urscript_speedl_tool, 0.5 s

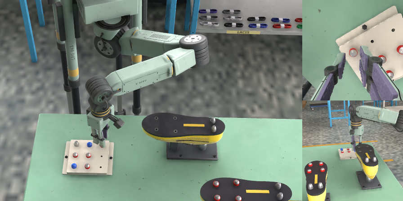R -119 1399 1036, 0 100 0, -51 0 -86, 25. Base. Camera 1460, 3 76 65, 100 -4 0

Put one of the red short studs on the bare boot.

speedl(in_tool([-0.001, 0.002, 0.028, 0.00, 0.00, 0.00]), a=5)
rq_move(202)
set_base([0.000, 0.000, 0.000])
